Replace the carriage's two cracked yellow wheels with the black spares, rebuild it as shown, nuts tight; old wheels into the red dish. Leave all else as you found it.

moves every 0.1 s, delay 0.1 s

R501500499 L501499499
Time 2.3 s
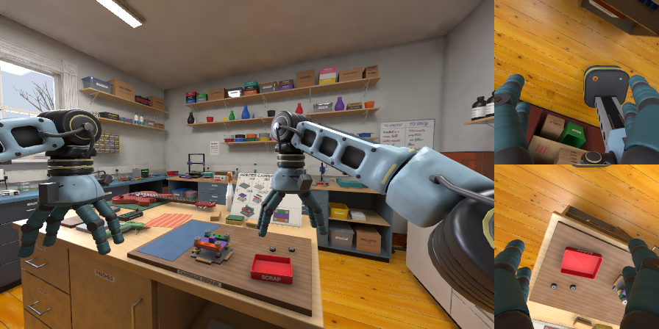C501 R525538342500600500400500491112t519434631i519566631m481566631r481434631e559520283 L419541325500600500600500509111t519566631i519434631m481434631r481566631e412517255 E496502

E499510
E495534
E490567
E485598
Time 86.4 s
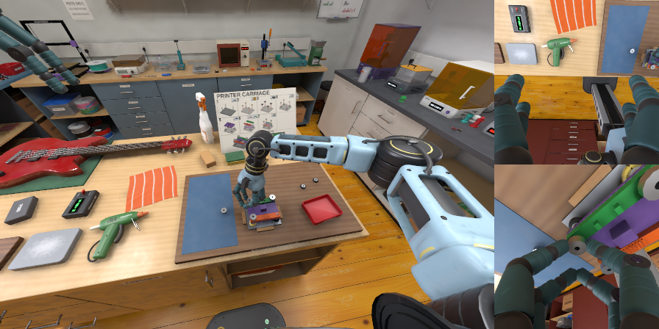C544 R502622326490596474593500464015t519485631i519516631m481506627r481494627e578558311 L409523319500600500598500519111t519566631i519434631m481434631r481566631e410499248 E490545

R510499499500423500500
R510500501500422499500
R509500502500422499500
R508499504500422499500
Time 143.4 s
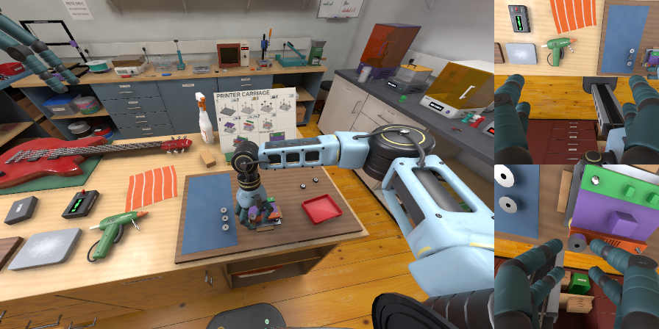C544 R507622311507596472597500523029t519477631i519522631m481523631r481478631e577553312 L409523319500600500598500519111t519566631i519434631m481434631r481566631e410499248 E490545

R493500500500574500500
R493499501500574500500
R494499503500574500500
R495499504500574500500
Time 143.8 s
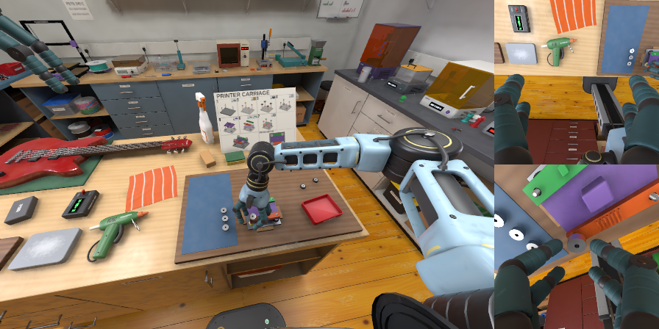C544 R504622312484596477582500443029t519477631i519522631m481523631r481478631e586553309 L409523319500600500598500519111t519566631i519434631m481434631r481566631e410500248 E490545

R496499505500574501500e519494491
R497499506500574501500e513493493
R498499506500574501500e508492496
R500500507499574501500e501494499
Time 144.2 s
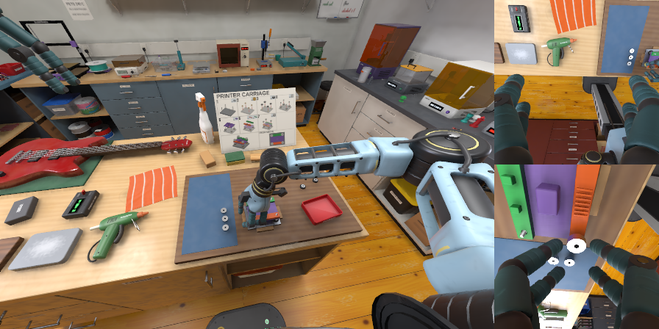C544 R503622314473596494523500403029t519477631i519522631m481523631r481478631e591552307 L409523319500600500598500519111t519566631i519434631m481434631r481566631e409499248 E490545

R502501507500574501500
R502502506500570501500
R502501504500551501500
hold
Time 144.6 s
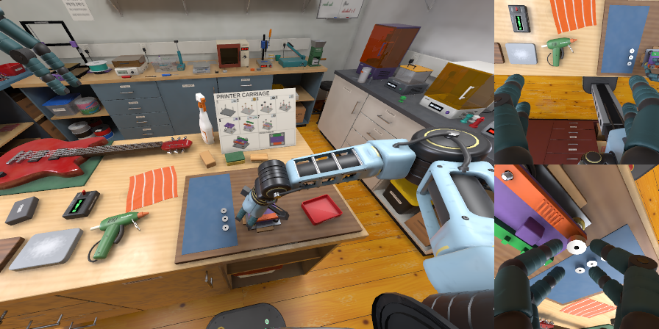C544 R503623317476596515445500416029t519477631i519522631m481523631r481478631e591551307 L409524319500600500598500519111t519566631i519434631m481434631r481566631e409500248 E490545

hold
hold
R501500499501501500500
hold
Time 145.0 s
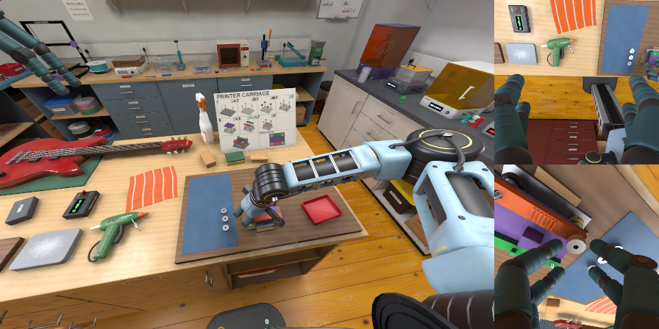C544 R503623318478596519432500426029t519477631i519522631m481523631r481478631e589552307 L409524319500600500598500519111t519566631i519434631m481434631r481566631e409500248 E490545

hold
hold
R501500499500502500500t500506500i500495500m500495500r500505500
R501500499500504500500
Rt500506500i500495500m500495500r500505500
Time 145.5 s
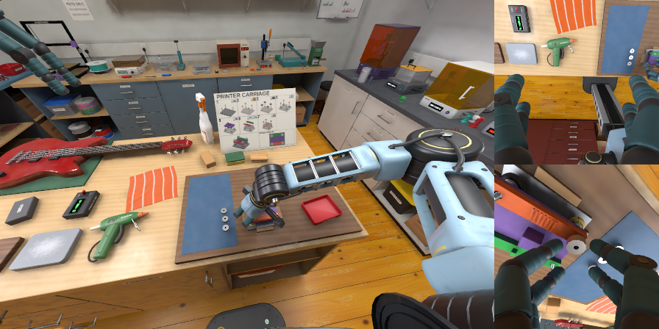C544 R504623318479596520431500427024t519480632i519520631m481521631r481480631e589552307 L409524319500600500598500519111t519566631i519434631m481434631r481566631e409500248 E490545

Rt499505500i500495500m500495500r500505500
Rt499501499i500495500m500495500r500505500
R500499499500496500500t500504498i500496499m500497499r500503499
R499500497500476500500t500509496i500489495m500491496r500510496
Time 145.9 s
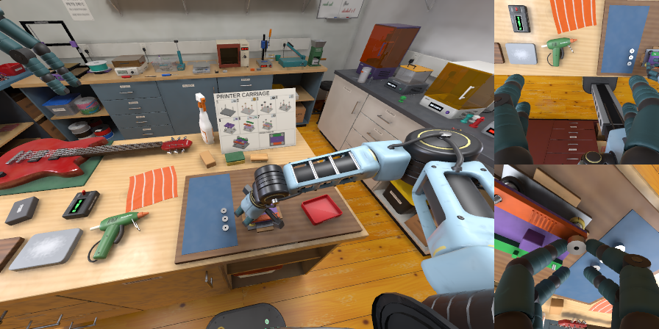C544 R504623318479596520430500429018t518483632i519517632m481515631r481485631e589552307 L409524319500600500598500519111t519566631i519434631m481434631r481566631e409500248 E490545

R498500495500454500500t500515494i500481491m500484492r500516492
R498500493500437500500t500515494i500479490m500484492r500517492e508496495
R498499492500429500500m500489495r500511495
R500499491500426501500
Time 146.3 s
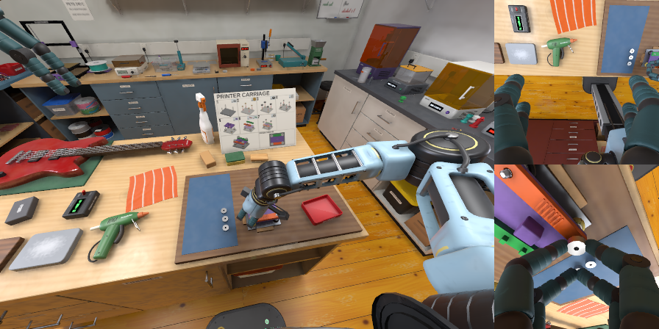C544 R503624316473596508473500404015t519485630i519516631m481506627r481495627e592551306 L409524319500600500598500519111t519566631i519434631m481434631r481566631e409500248 E490545

R501499491500425501500
R503499491500425501500
R504499492500424501500
R506499493499424501500
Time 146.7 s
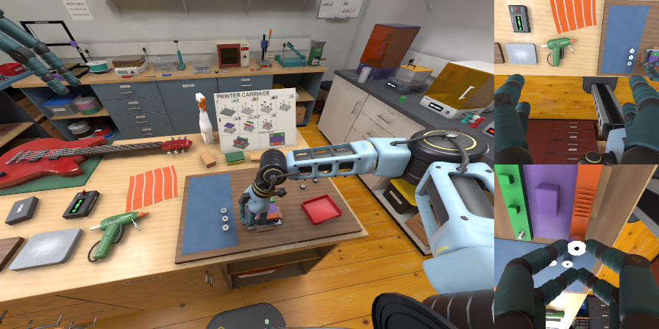C544 R503624313476596484554500416015t519485630i519516631m481506627r481495627e589553308 L409524319500600500598500519111t519566631i519434631m481434631r481566631e409500248 E490545

R507499494499424501500
R508499496500424501500
R508499497500425501500e469498511
R508499500500425500500
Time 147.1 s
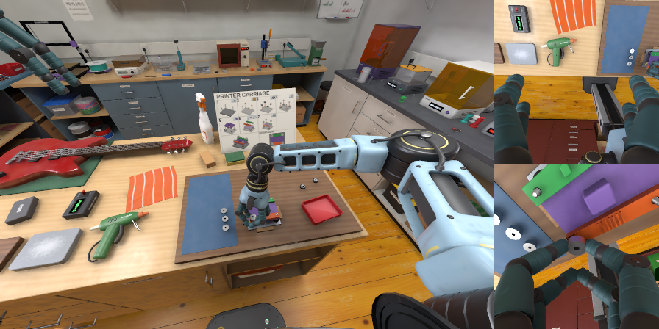C544 R506623311496596471599500486015t519485630i519516631m481506627r481495627e580554311 L409524319500600500598500519111t519566631i519434631m481434631r481566631e409500248 E490545

R508499501500425500500
R508499503500424500500
R507499505500424500500
R506499506500425500500
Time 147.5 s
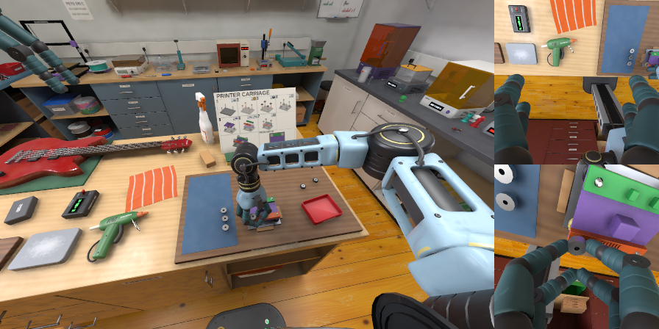C544 R509623312519596478576500565015t519485630i519516631m481506627r481495627e572552313 L409523319500600500598500519111t519566631i519434631m481434631r481566631e410499248 E490545

R504499507500425500500e485490502
R502499507500425500500
R501499508500425500500
R499499507500425500500
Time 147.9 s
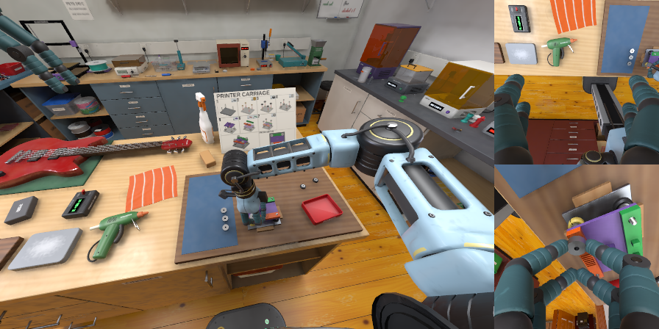C544 R511623314529596496511500599015t519485630i519516631m481506627r481495627e568550313 L409523319500600500598500519111t519566631i519434631m481434631r481566631e410499248 E490545

R497499507500425500500
R496499506500425500500
R495499505500425500500
R493499503500425500500e521489495
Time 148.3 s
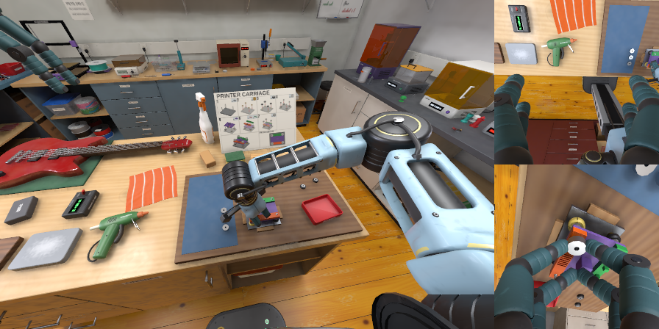C544 R509623318521596519433500574015t519485630i519516631m481506627r481495627e570547313 L409523319500600500598500519111t519566631i519434631m481434631r481566631e410500249 E490545

R493499501500429500500e523489493
R495499500501448500500
hold
Ri499479490
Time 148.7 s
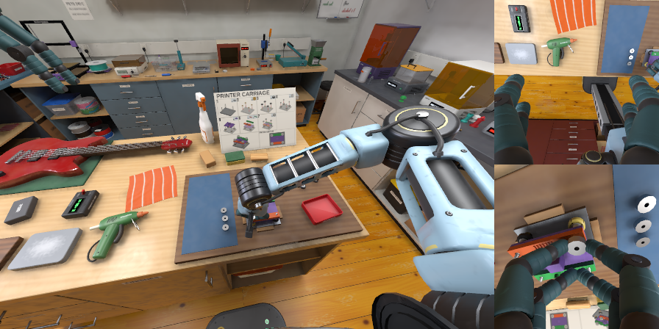C544 R507622319501596529400500505015t519485630i519516631m481506627r481495627e577543311 L409523319500600500598500519111t519566631i519434631m481434631r481566631e410499249 E490545

hold
hold
hold
R501499499500502500500t500507498i500489496m500495498r500505498
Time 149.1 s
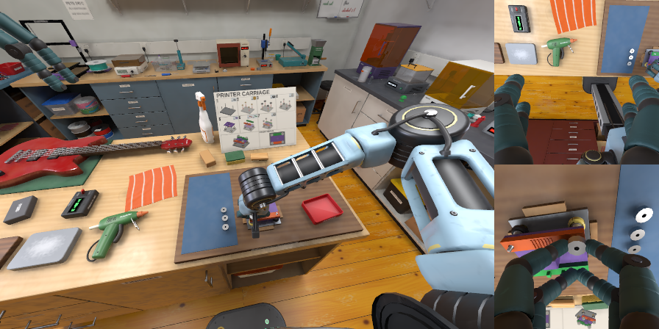C544 R506622319499596529400500495015t519485630i519516631m481506627r481495627e578542311 L409522319500600500598500519111t519566631i519434631m481434631r481566631e410499249 E490545

R501498499500507500500t500499500i500499500m500499500r500499500
R503497499500526500500t500498500i500502500m500502500r500498500
R505496498500547500500t500496500i500504500m500504500r500496500
R507496497500563500500t500494500i500506500m500509501r500491501
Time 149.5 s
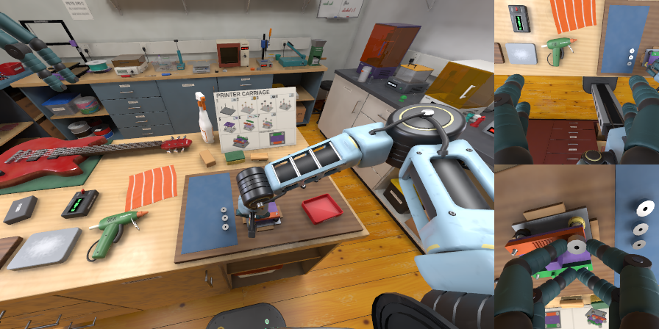C544 R507621319506596529402500519020t519482631i519518631m481508628r481492628e576543311 L409522319500600500598500519111t519566631i519434631m481434631r481566631e410499249 E490545

R507497495500571500500t500494500m500511502r500489502
R506499493500573500500t500497500i500502500m500510503r500489503
R505500492500574500500m500507502
R504500491500574499500m500505501r500495501
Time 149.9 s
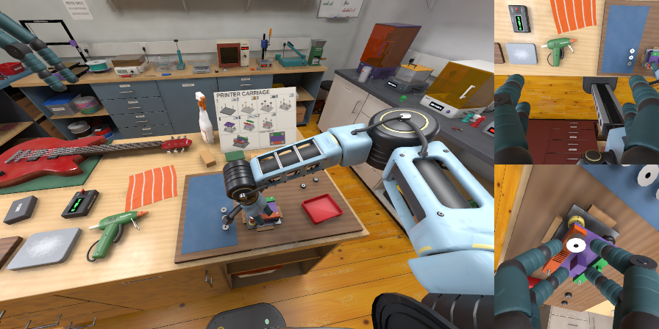C544 R510621317524596515446500584029t519477631i519523631m481519630r481480631e570546313 L409523319500600500598500519111t519566631i519434631m481434631r481566631e410499249 E490545

R503500491500574499500m500503501e493510502
R501499491500573499500e498508501
R500499491501573499500e505507500 Le500499502
R498500491501573500500e509508499
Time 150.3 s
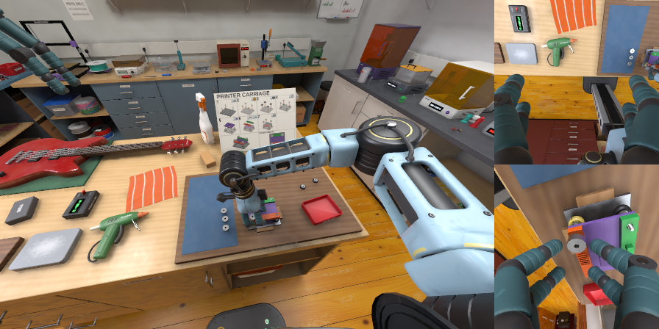C544 R510622314529596494517501599029t519477631i519522631m481522631r481478631e568550313 L409524319500600500598500519111t519566631i519434631m481434631r481566631e410500248 E490545

R496500492501574500500e514507497
R495499494500574500500
R494499495500574500500
R494499497500574500500
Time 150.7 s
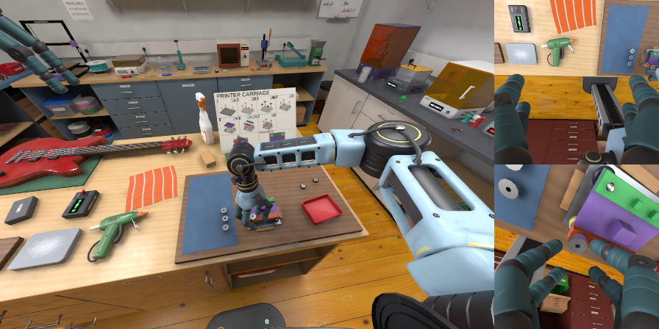C544 R508622311513596474590500544029t519477631i519522631m481522631r481478631e574552312 L409523319500600500598500519111t519566631i519434631m481434631r481566631e410499248 E490545

R493499498500574500500
R493500500500574500500e527498491
R493500501500574500500
R494499503499574501500
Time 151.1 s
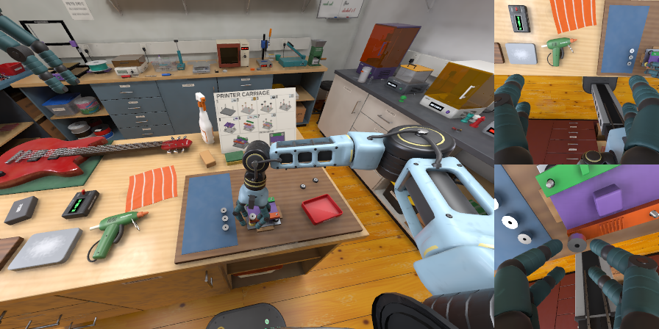C544 R505622311493596473596500473029t519477631i519522631m481522631r481478631e581552310 L409523319500600500598500519111t519566631i519434631m481434631r481566631e410500248 E490545

R494499504499574501500
R496499505500574501500
R497499506500574500500
R498499506500574501500
